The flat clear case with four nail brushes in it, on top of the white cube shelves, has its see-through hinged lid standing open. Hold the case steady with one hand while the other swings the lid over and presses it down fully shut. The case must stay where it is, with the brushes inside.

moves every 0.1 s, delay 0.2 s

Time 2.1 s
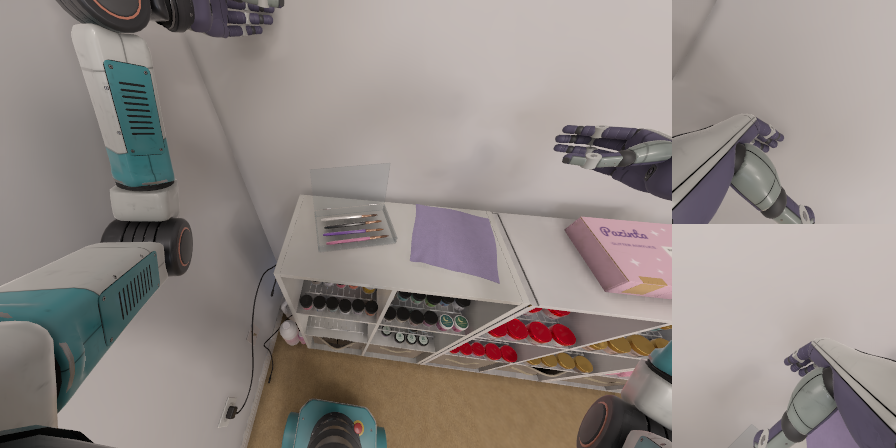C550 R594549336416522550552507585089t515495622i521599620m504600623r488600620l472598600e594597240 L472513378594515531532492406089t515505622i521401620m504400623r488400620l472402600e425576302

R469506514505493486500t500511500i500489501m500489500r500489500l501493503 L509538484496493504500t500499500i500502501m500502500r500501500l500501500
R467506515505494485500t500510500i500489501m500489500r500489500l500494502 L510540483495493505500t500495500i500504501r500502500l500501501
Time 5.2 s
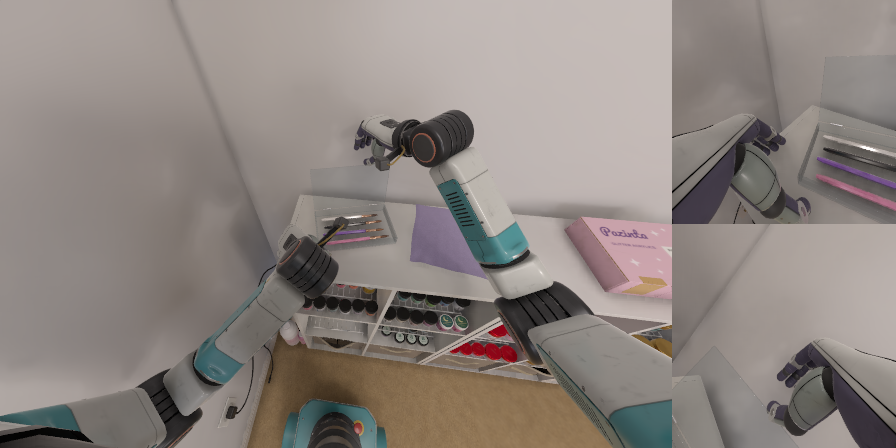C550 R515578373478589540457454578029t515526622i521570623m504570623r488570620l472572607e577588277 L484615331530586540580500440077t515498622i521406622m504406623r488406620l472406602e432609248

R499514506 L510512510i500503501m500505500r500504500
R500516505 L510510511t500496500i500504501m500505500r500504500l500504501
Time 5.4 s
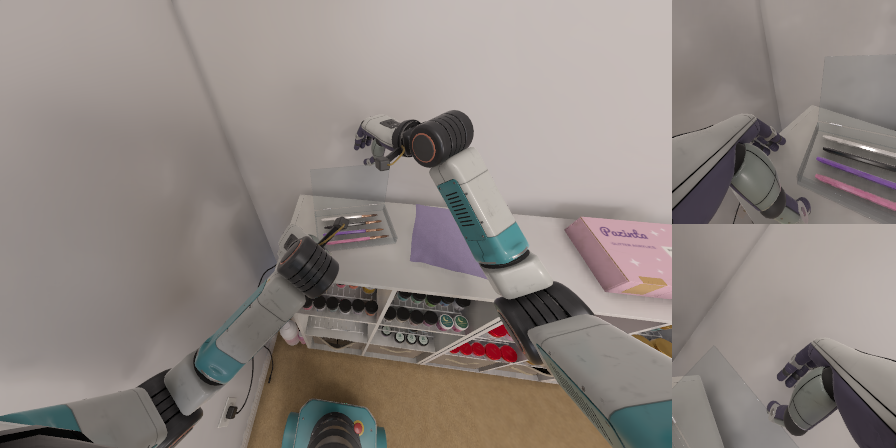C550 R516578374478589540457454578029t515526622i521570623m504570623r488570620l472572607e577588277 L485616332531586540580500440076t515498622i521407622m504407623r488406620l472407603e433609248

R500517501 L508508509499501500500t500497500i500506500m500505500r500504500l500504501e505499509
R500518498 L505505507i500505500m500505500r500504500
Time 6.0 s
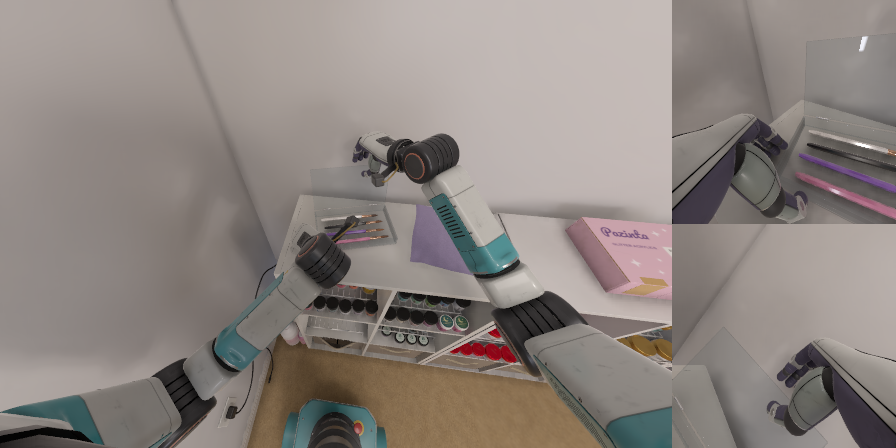C550 R515589375478589540457454578029t515526622i521570623m504570623r488570620l472572607e576591274 L490622337531587539579500439060t515491622i521416623m504416623r488414620l472413605e437609252

Lt500496500i500499500m500505500r500505500l500504501
Lt500501500m500505500r500505500l500504501
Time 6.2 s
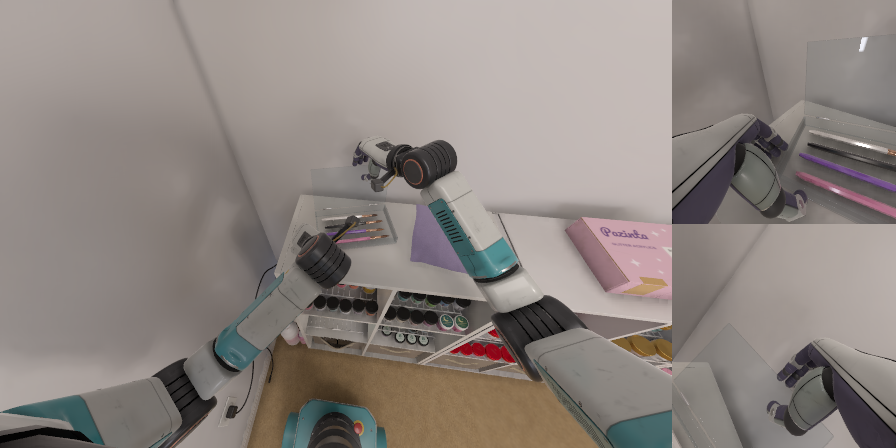C550 R516592375478589540457454578029t515526622i521570623m504570623r488570620l472572607e576592273 L490622337531587539579500439056t515490622i521418623m504419623r488416620l472411604e437609252

Lm500505500r500505500l500503501
L500500500m500505500r500505500l500501500
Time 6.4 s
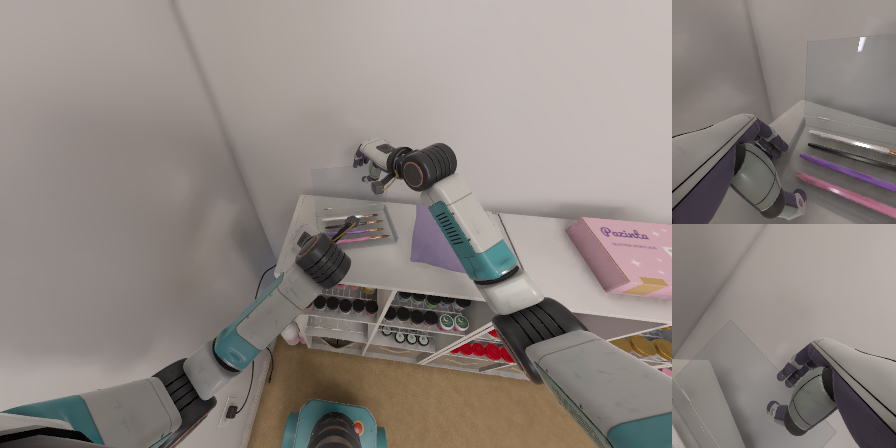C550 R516593375478589540458454578029t515526622i521570623m504570623r488570620l472572607e577592272 L490622337531587539579500439053t515489622i521419623m504422623r488419620l472414605e437609252

Lm500505500r500505500l500501500
R499500499 L500499499m500505500r500505500l500504501
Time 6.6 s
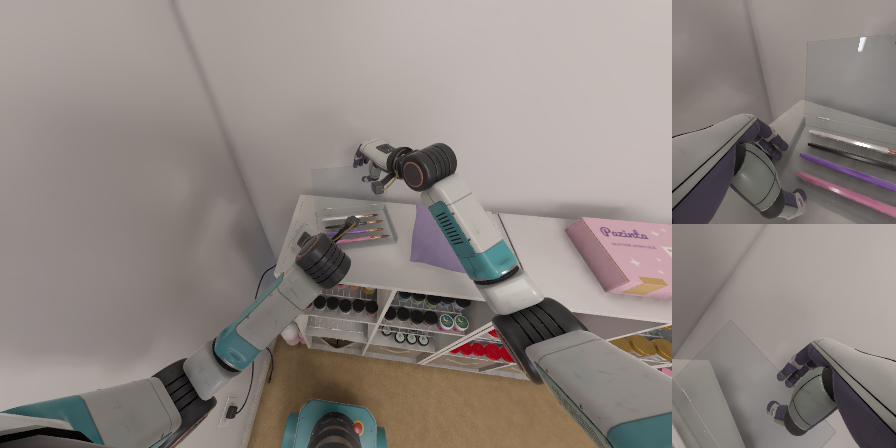C550 R516593375478589540458454578029t515526622i521570623m504570623r488570620l472572607e577592272 L490622337531587539579500439053t515489622i521418623m504425623r488422620l472416606e437609252

R499500499 Lm500505500r500506500l500503501
R499500499 Lm500505500r500506500l500501500
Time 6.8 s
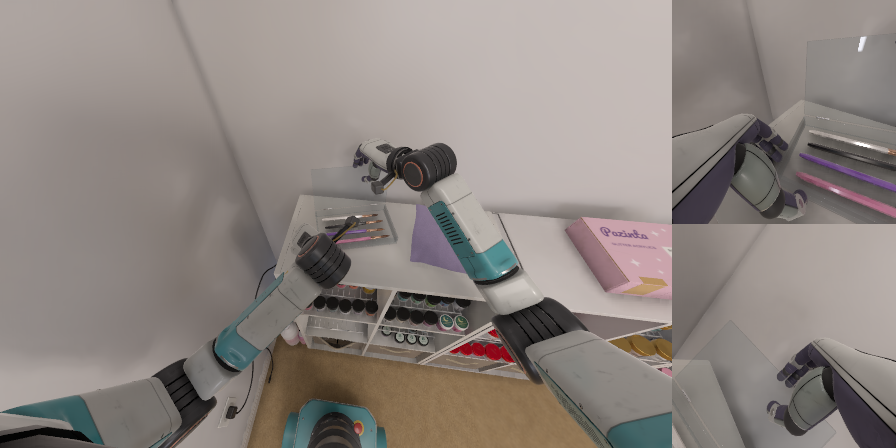C550 R516593375478589540457454578029t515526622i521570623m504570623r488570620l472572607e576592272 L490622337531587539579500439052t515490622i521418623m504428623r488425620l472417606e437609252

Lm500505500r500506500l500503501
Lm500505500r500506500l500505501
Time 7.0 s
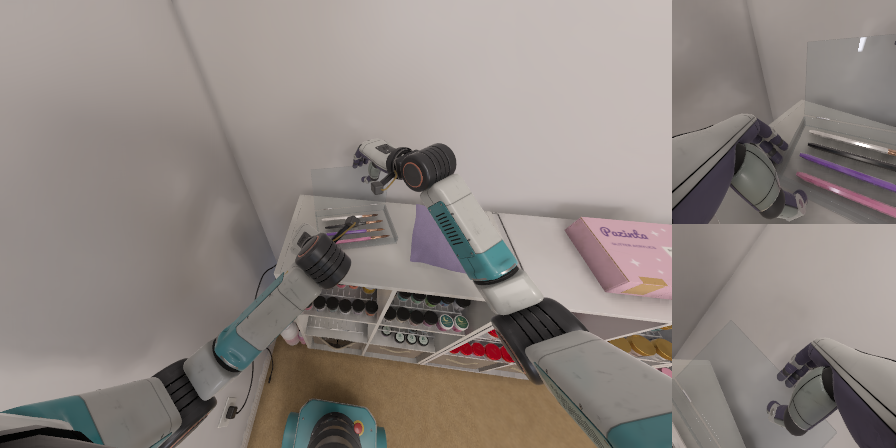C550 R516593375478589540457454578029t515526622i521570623m504570623r488570620l472572607e576592272 L490622337531587539579500439051t515490622i521418623m504431623r488429620l472419607e437609252

R500499499 Lt500498500i500502500m500500499r500499500l500507501
Ll501508501
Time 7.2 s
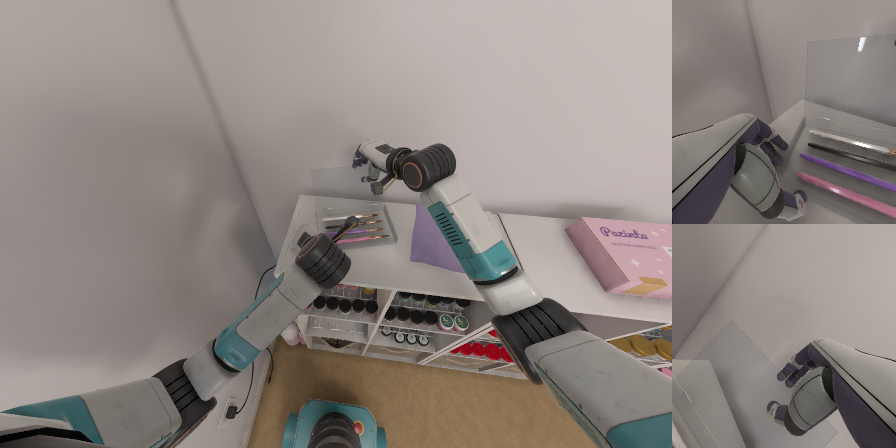C550 R515593374478589540457454578029t515526622i521570623m504570623r488570620l472572607e576592272 L490622337531587539579500439049t515490622i521418623m504434623r488433620l472420607e437609252

R501499496t500504500i500496500m500496500r500495500l500494500 Li500502500m500499500r500497500
R502497491t500506500i500494500m500495500r500494500 Lt500498500l500504500
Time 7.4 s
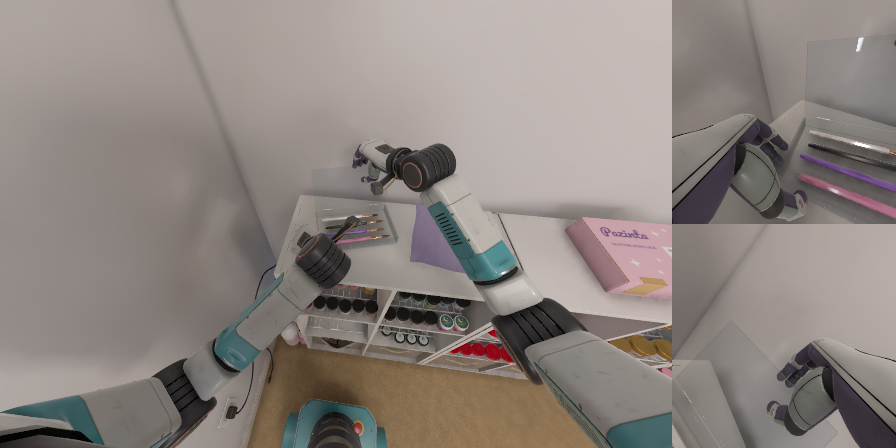C550 R515593374478589540457454578029t515526622i521570623m504570623r488570620l472572607e576592272 L490622337531587539579500439048t515490622i521418623m504436623r488435620l472424608e437609252

R503496485501500500500i500499500m500495500 Lm500501500
R503497479502500501500t500502500i500498500m500499500 Li500502500m500502500r500501500l500502500
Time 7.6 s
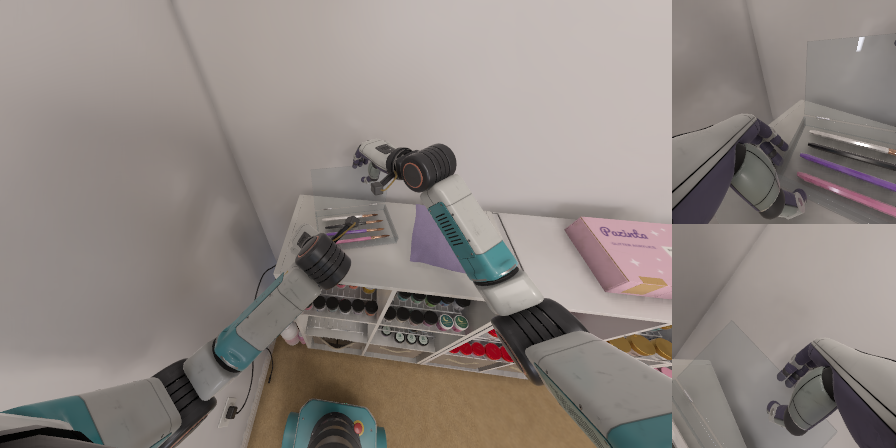C550 R515593374478589540457454578028t515526622i521569623m504569623r488569620l472571607e577592272 L490622337531587539579500439047t515489622i521419623m504434623r488432620l473429608e437609252

R504500473503500502500t500501500i500498500m500499500 Lt500499500
R506503468505500503500i500497500
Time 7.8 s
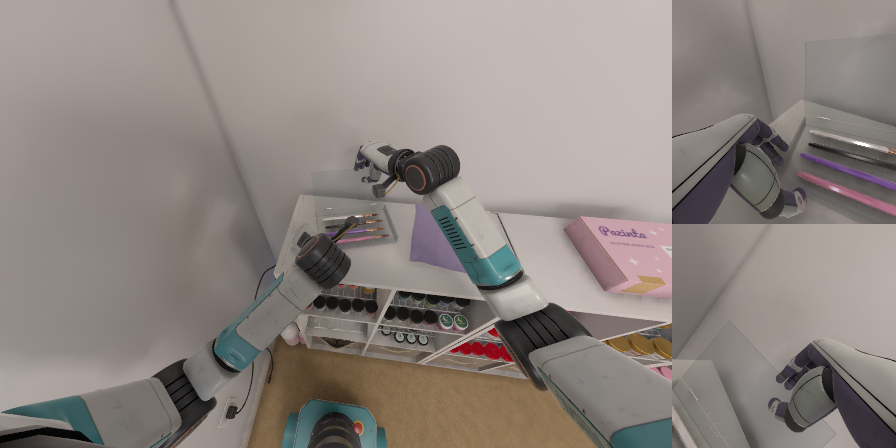C550 R516592371478589541457454578020t515531622i521566623m504565623r488565620l472566607e578593270 L490622337531587539579500439046t515488622i521420623m504434623r488432620l472430608e437609252

R507509466506500503500m500498500 Lt500498500i500502500m500501500r500502500l500501500
R507515466507500504500i500499500m500499500 Lm500501500
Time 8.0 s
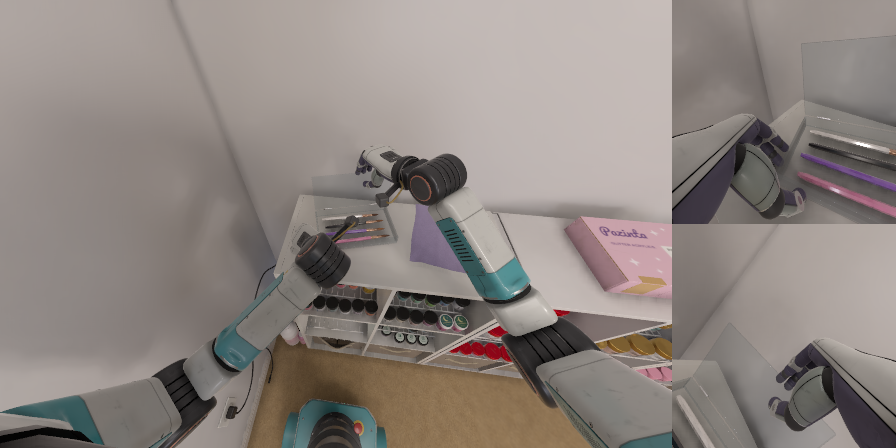C550 R517591365477587543458451577020t515531622i521566623m504565623r488564620l472566607e580595264 L490622337531587539579500439045t515488622i521420623m504435623r488433620l473431608e437609252

R506520468507500504500 Lm500502500l500501500
R506524472507500504500
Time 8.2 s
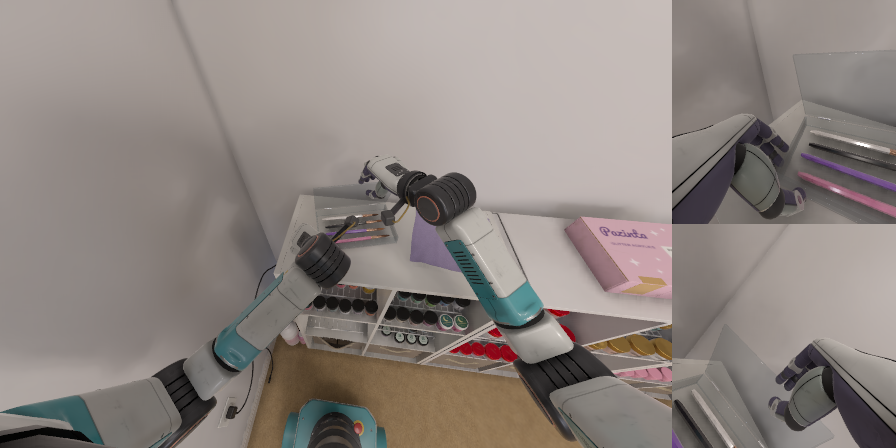C550 R519593358475585547460447574018t515531622i521564623m504564623r488564620l472566607e583598255 L490622337531587539579500439044t515487622i521421623m504436623r488433620l473432608e436609252

R504526478506500503500 Lt500497499i500503500m500503499r500502500l500502500
R503527484505500502500
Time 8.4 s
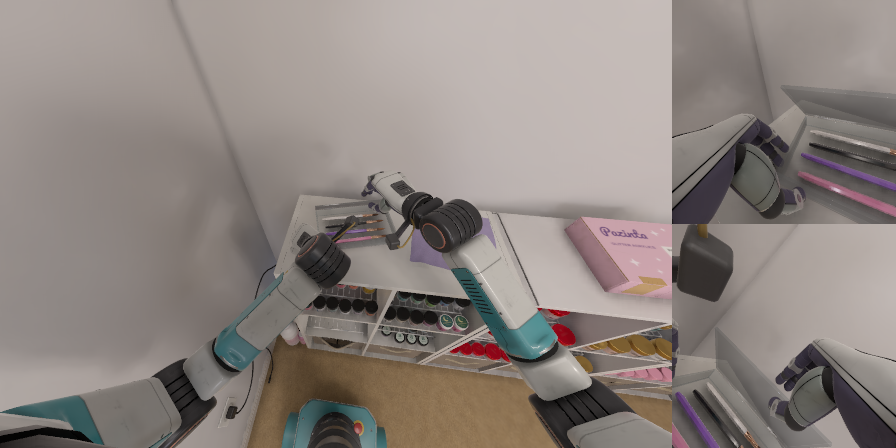C550 R520598351472581551461441571018t515531622i521564623m504564623r488564620l472566607e585601245 L490622337531587539579500439043t515486622i521421623m504436623r488435620l473432608e437609252

R502525489503500502500
R502522493
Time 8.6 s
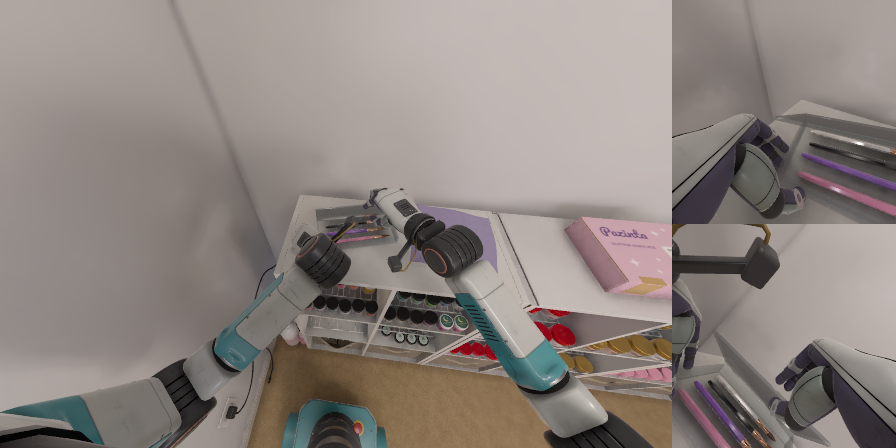C550 R521603346470578555463437568018t515531622i521564623m504564623r488564620l472566607e586602236 L490622337531587539579500439041t515486622i521422623m504437623r488435620l473433608e436609252

R502518493500500500500 Lm500501500
R501512491
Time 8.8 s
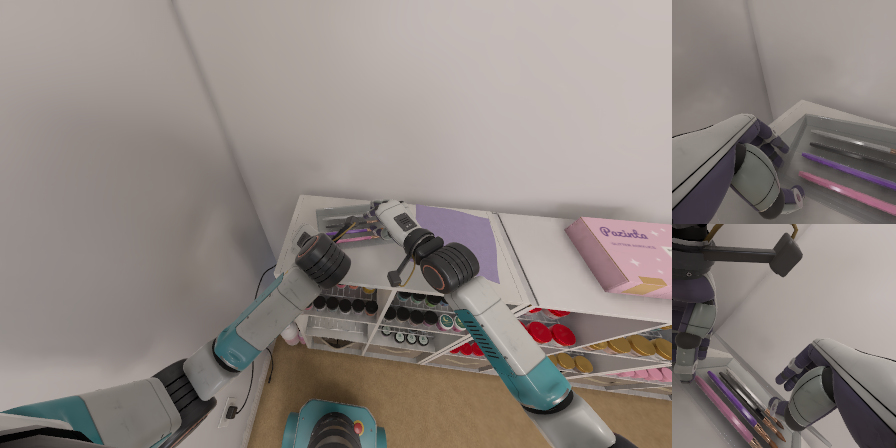C550 R521609343469576557464435567018t515531622i521564623m504564623r488564620l472566607e586603231 L490622337531587539579500439039t515484622i521423623m504438623r488436620l472434608e437609252

R501509490t499501499
R502507490
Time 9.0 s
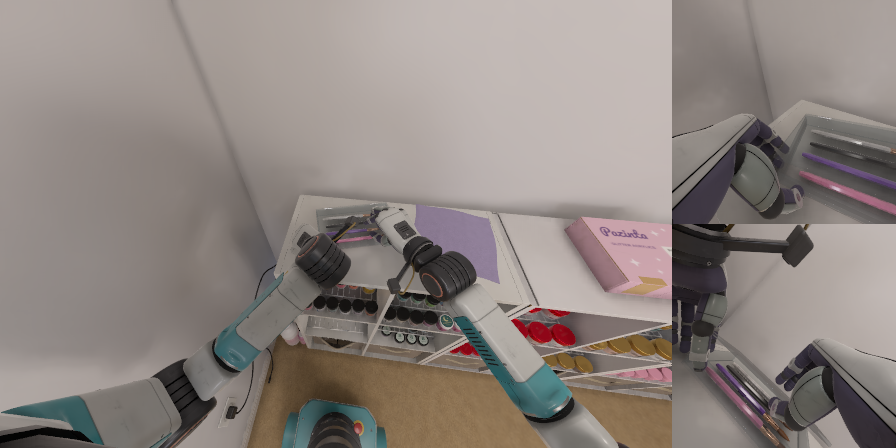C550 R522613342469576558464434566018t515531622i521564623m504564623r488564620l472566607e587603228 L490622337531587539579500439038t515484622i521423623m504438623r488436620l472434608e437609252

R502507492
R501509495
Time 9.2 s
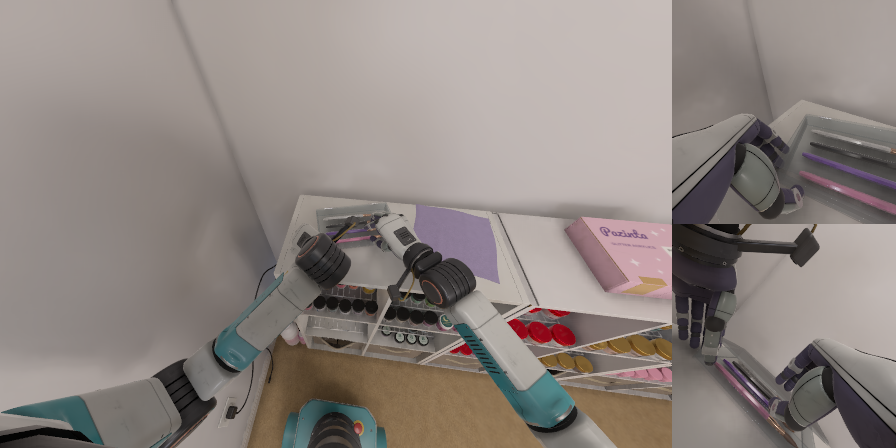C550 R522615339469576557464435566018t515531622i521564623m504564623r488564620l472566607e587603226 L490622337531587539579500439038t515484622i521424623m504438623r488436620l472434608e437609252

R500510498t500500501
R500510499
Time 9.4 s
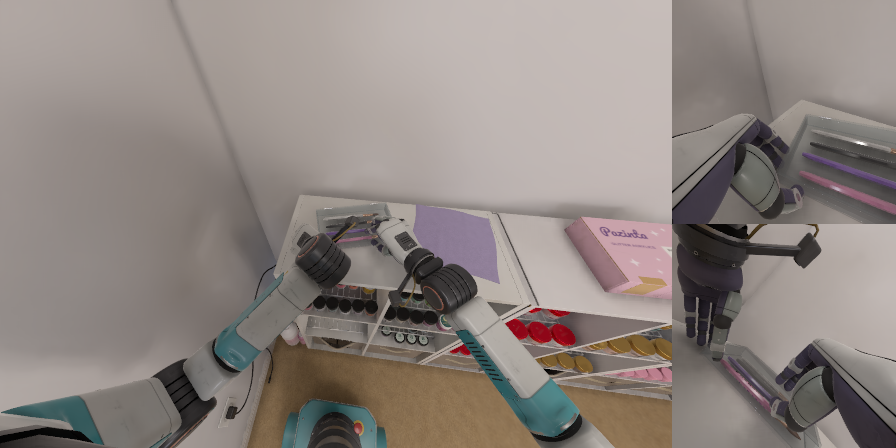C550 R523617337469576557464434566017t515532621i521564623m504564623r488564620l472566607e587603224 L490622337531587539579500439038t515484621i521424623m504439623r488436620l472434608e437609252

R501509500 L500500500l500501500
R501507500 L501500500t500500501i500501500m500501500r500502500l500504500
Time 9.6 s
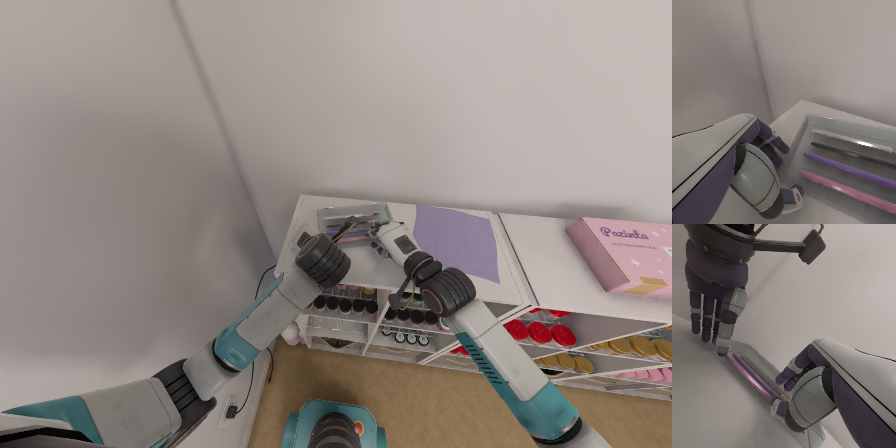C550 R523619337469576557464435566017t514532622i521564623m504564623r488564620l472566607e587603223 L490622337531587539579500439037t515484621i521424623m504439623r488436620l472434608e437610252

R501506500 Lt500496501i500505500m500504500r500506500l500507500
R500499500500500500500m500498500 L500500500m500504500l500508499
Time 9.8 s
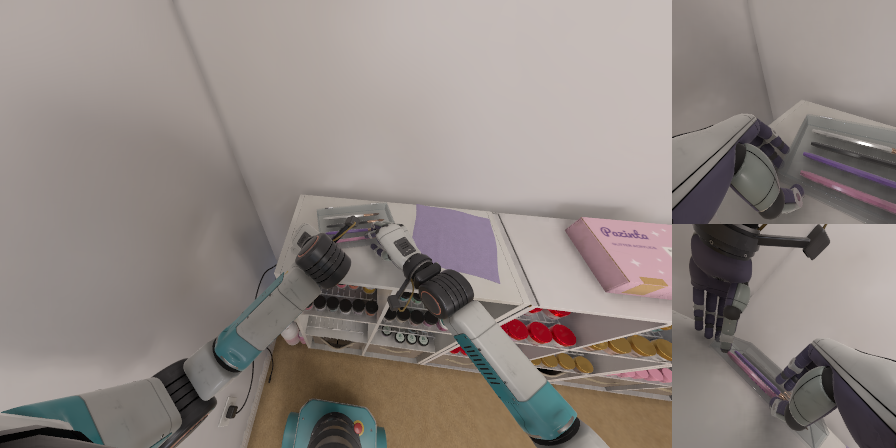C550 R523621337469575558464434566018t514532622i521564623m504564623r488564620l472566607e587603223 L490622337531587539579500439037t515483621i521424623m504439623r488436620l472434608e437610252

Ri500498500 Lt500493500i500499500m500499500r500506500l500507499
Lt500496500i500501500m500500499r500498500l500497500
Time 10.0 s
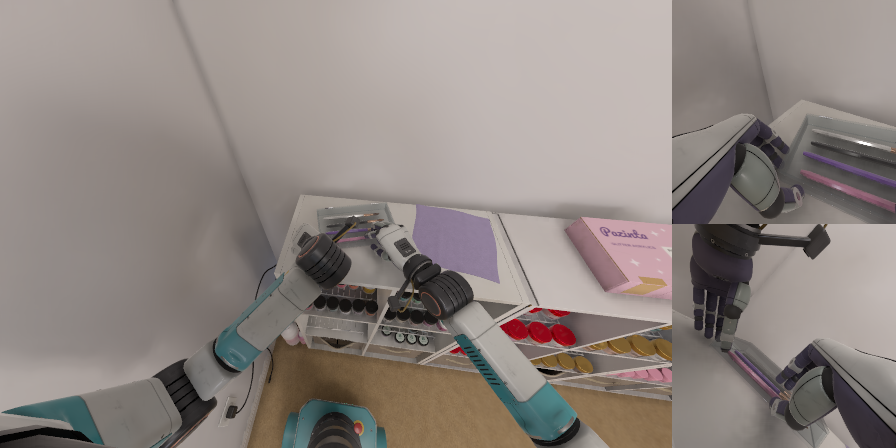C550 R523621337468575558464434566019t514532622i521565623m504565623r488564620l472566607e587603223 L490622337531587539579500439036t515483622i521425623m504440623r488439620l472438608e437610252

R499500500 L499500500t500496499
Rm500498499 L499500500t501497499m500502500
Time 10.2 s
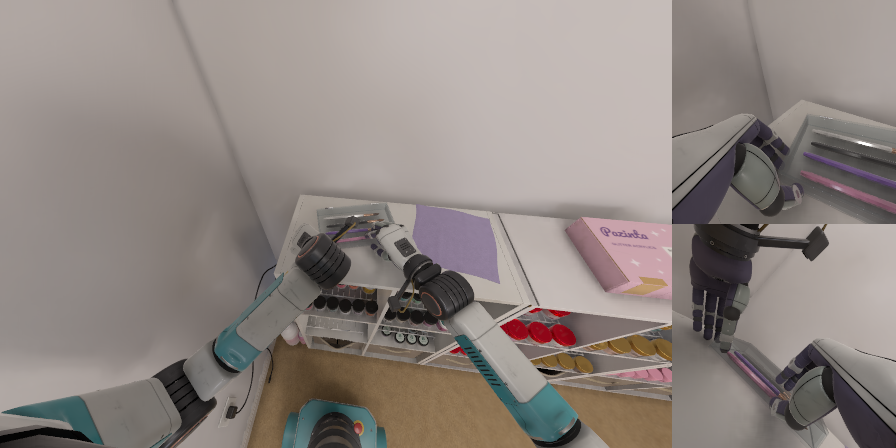C550 R523620337468575558464434566018t514532622i521564623m504564623r488564620l472566607e587603223 L490622337531587539579500439033t515481623i521426623m504441623r488443620l472443607e437610252

R500502501i500498500 Li500502500l500498500
R501505501499500500500
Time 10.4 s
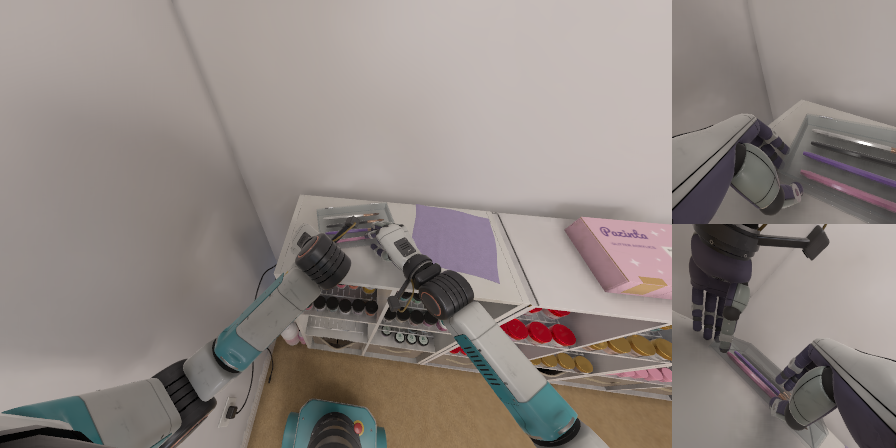C550 R523620337468575558464434566017t514532622i521564623m504564623r488564620l472566607e587603223 L490622337531587539579500439033t515480623i521426623m504440622r488441620l472440608e436610252

R501508502
R501508502498500499500
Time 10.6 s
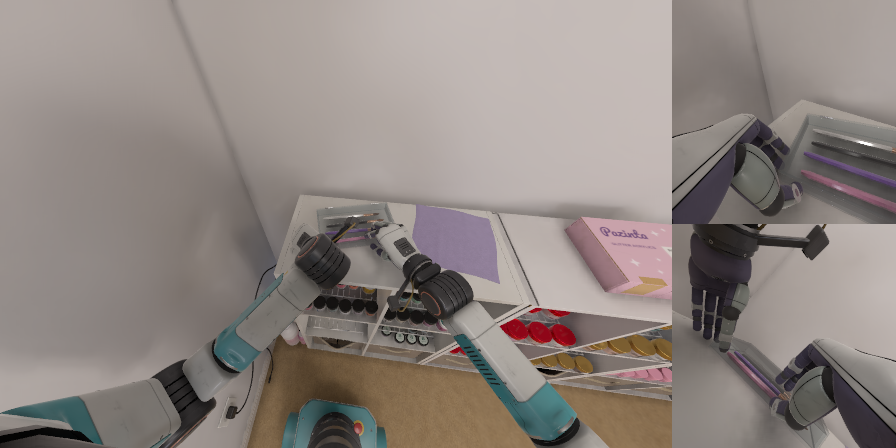C550 R523620337468575558464434566017t514532622i521564623m504564623r488564620l472566607e587603223 L490622337531587539579500439031t515480622i521426623m504441623r488439620l472438608e436610252

Lt501497500i500503500m500502500r500502500l500501500
hold
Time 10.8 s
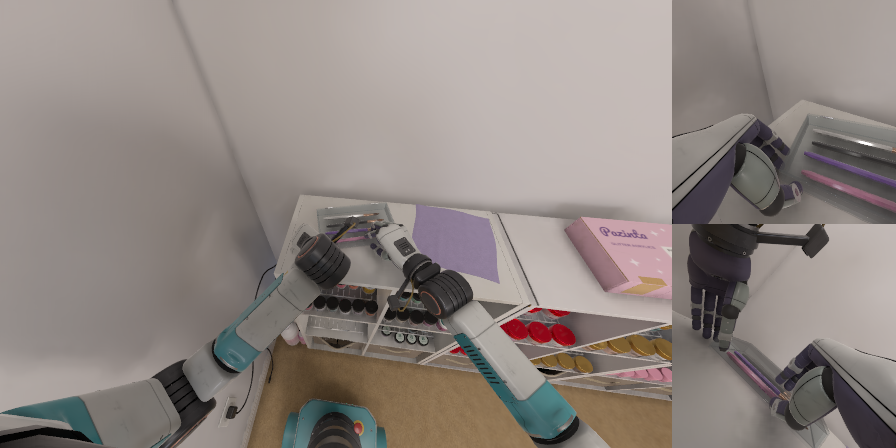C550 R523621338468574559465433565017t514532622i521564623m504564623r488564620l472566607e587603224 L490622337531587539579500439030t515479622i521427623m504441623r488439620l472438608e436610252

hold
hold
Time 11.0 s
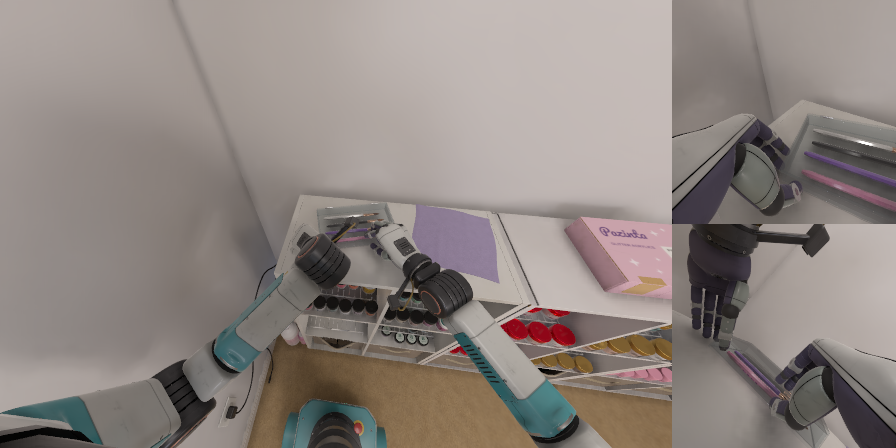C550 R523621338468575558464434566018t514532622i521564623m504564623r488564620l472566607e587603224 L490622337531587539579500439029t515479622i521427623m504442623r488440620l472438608e437610252

R502497501 L496495496
R503486502t501496499i500503499m500502500r500504500l500504500 L490489491t500499500i500501500
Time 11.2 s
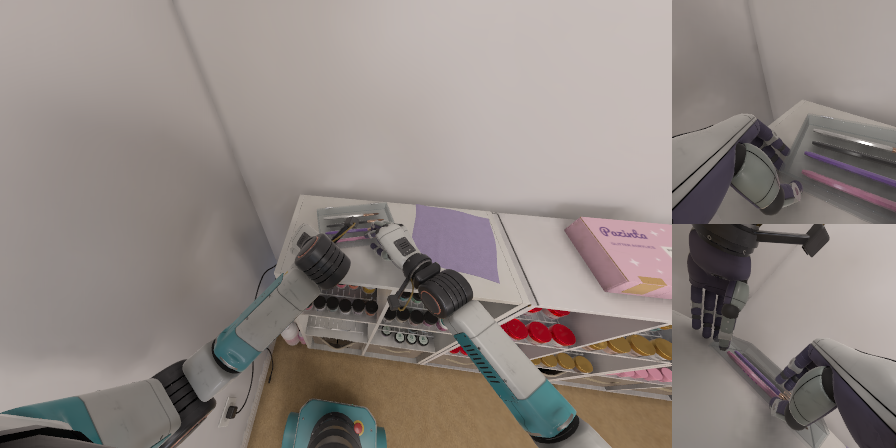C550 R523621338468575558464434566018t514532622i521564623m504564623r488564620l472566607e587603224 L490622337531587539579500439029t515479622i521428623m504442623r488441620l472439608e436610252

R505472503t501492499i500510499m501507500r500508500l501506500 L486481488t500501500i500499500m500498500r500499500l500499500
R509463503t500490500i500512500m500511501r500509500l501509500 L484475490t500504500i500496500m500492500r500492500l500491500
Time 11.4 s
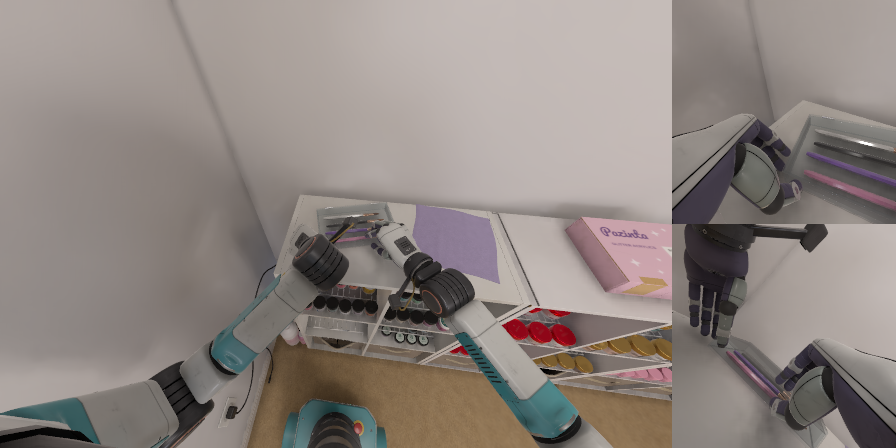C550 R523620337469576557464435567017t514532622i521563623m504563622r488564620l472566607e587602223 L488620335531587539579500439026t515477622i521429623m504443623r488441620l472439608e436609251

R513462506t500489500i500511499m500512500r500510500l500510499 L485472495t500507500i500494500m500486500r500487500l500487500e492497506
R514464507t500489500i500510500m500511500r500511500l500509499 L486472500t500509500i500492500m500483500r500483500l500486499e494496512
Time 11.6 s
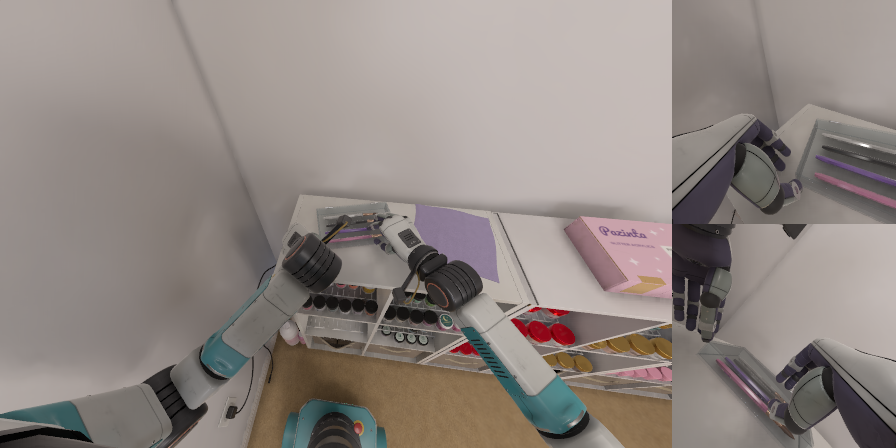C550 R525612339469576557464435567027t515527622i521569623m504568623r488569620l473571608e589602225 L485615333531586539579500439028t515478622i521428623m504442623r488441620l472438608e434609250

R512471506t500488500i500510500m500511500r500512500l500511498 L489476502t500510500i500491500m500487500l501488499
R510480504t500488500i500509500m500511500r500512500l500511497 L493483502t500510500i500490500m500486500r500488500l500488498
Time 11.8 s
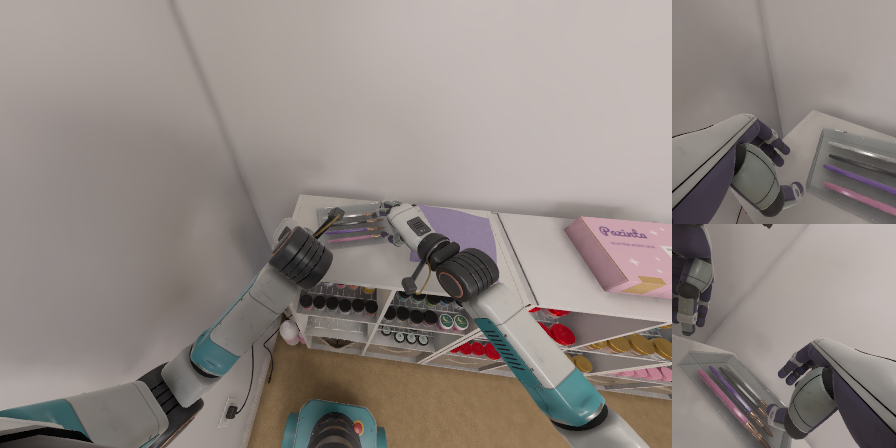C550 R528604340469576557464435567041t515520622i521576623m504576623r488575620l473577607e592600227 L482609332531587539579500439039t515482622i521424623m504432623r488431620l472429608e432609251

R506490502t500488500i500509500m500511500r500511499l500510497 L497491501t500511500i500490499m500487500r500487500l500489497
R502496500t500489500i500511499m500511500r500511499l500508497 Lt500511500i500490499m500487500r500486500l500490497
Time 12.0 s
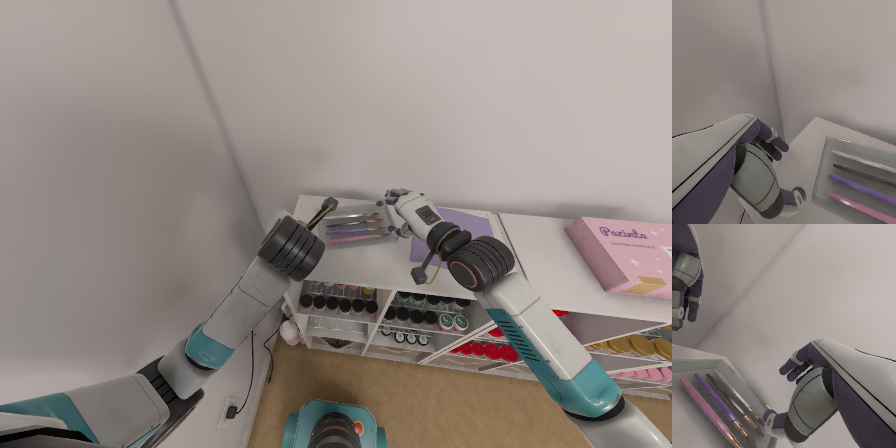C550 R530599341469576557464435567055t515513622i521583623m504582623r488583620l473584606e596597230 L479604333531587539579500439052t515488622i521418623m504423623r488423620l472421607e431608253

Rt500489500i500511498m500511500r500511500l500508497 Lt500511500i500490498m500488500r500487499l500490496
Rt500489500i500511497m500511500r500510500l500508497 Lt500511500i500490498m500488500r500488499l500490496
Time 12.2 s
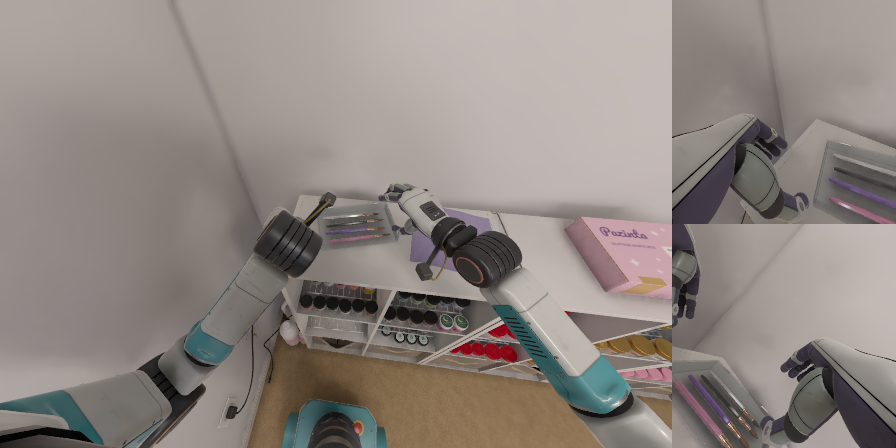C550 R531597342469576557464435567069t515506622i521589623m504590623r488590619l473590604e597596231 L479603333531587539579499439067t515495622i521412623m504415623r488414620l472414605e431608254

Rt500489500i500509497m500510500r500510500l499507496 Lt500510500i500490497m500489500r500489500l499491496
Ri500506498m500507500l499506497 Li500492498m500490500r500493501l499493496
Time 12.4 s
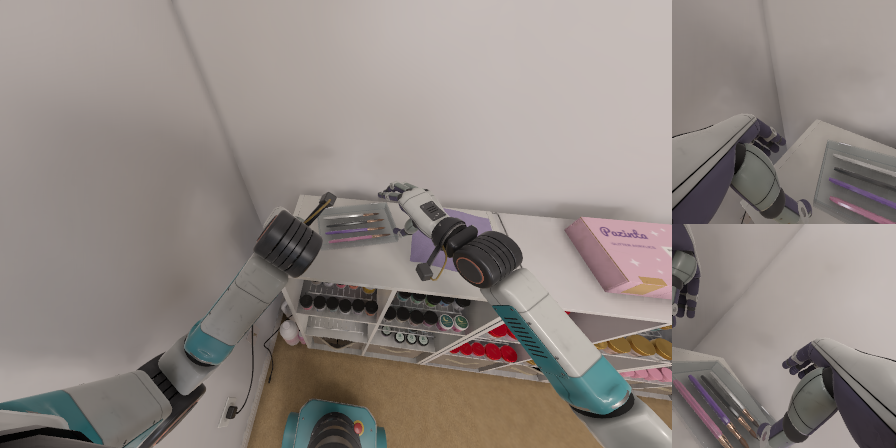C550 R531597341469576557464435567082t515499622i521596621m504597623r487598620l473595602e597596231 L479603333531587539579500439080t515502622i521406622m504407623r488406619l472408603e431608254

R500500500
Lr500498500
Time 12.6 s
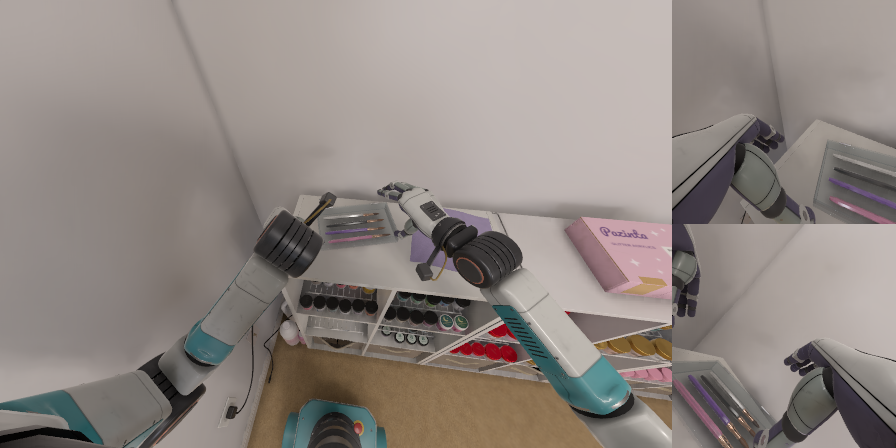C550 R531597341469576557464435567093t515492622i521602620m504603623r487604619l472599600e597596231 L479603333531587539579500439093t515508622i521399620m504400623r488399620l472402600e431608254

Lr500497499
R500499500
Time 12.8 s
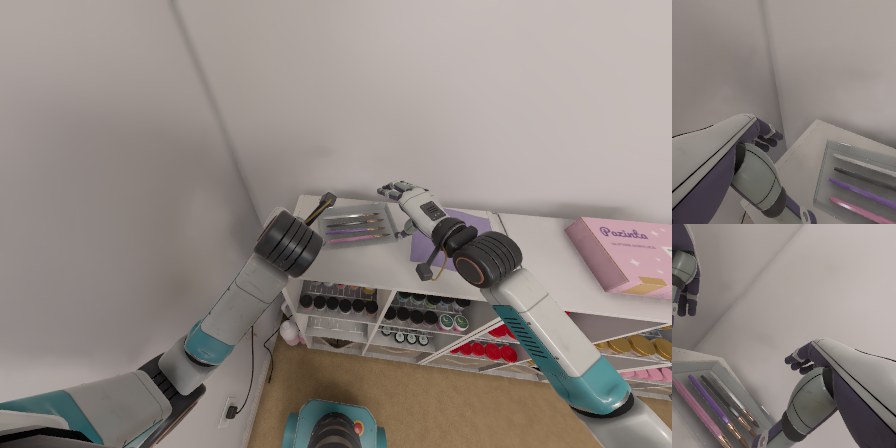C550 R531597341469576557464435567093t515490622i521603619m504605623r487606619l471601598e597596231 L479603333531587539579500439093t515510622i521397619m504396623r488397620l471399599e431608254

hold
hold
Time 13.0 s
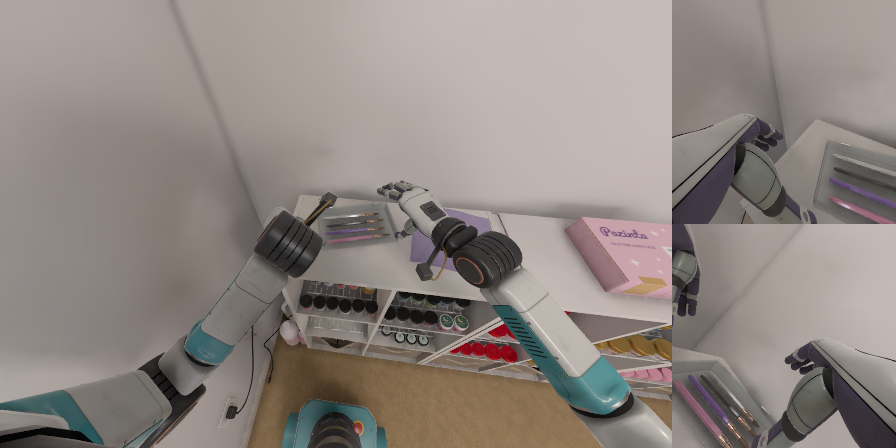C550 R531597341469576557464435567093t515490622i521603619m504605623r487606619l471602598e597596231 L479603333531587539579500439093t515510622i521396619m504395623r488395620l471399599e431608254

hold
hold
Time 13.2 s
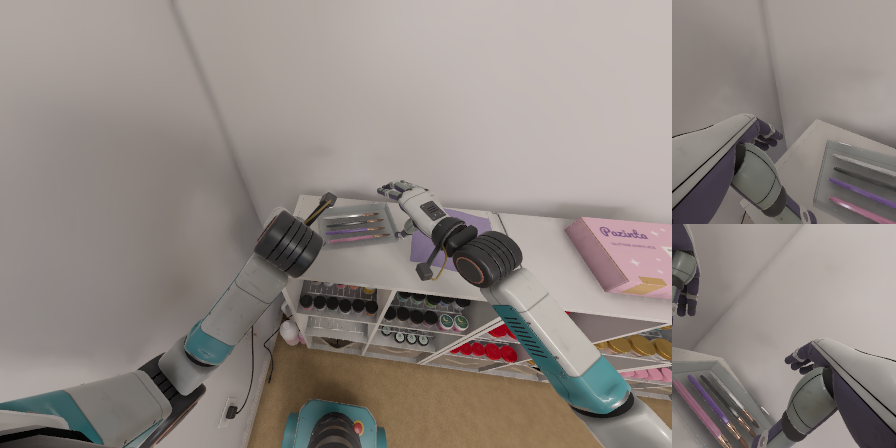C550 R531597342469576557464435567093t515490622i521603619m504605623r487606619l471602598e597596231 L479603333531587539579500439093t515510622i521396619m504395623r488394619l471399599e431608254

hold
hold
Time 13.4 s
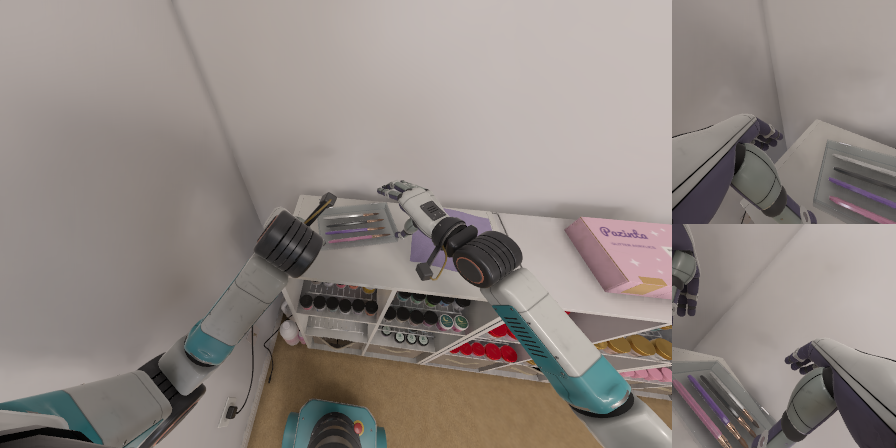C550 R531597342469576557464435567093t515490622i521603619m504605623r487606619l471602598e597596231 L479603333531587539579500439093t515510622i521396619m504395623r488394619l471399599e431608254

hold
hold
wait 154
done
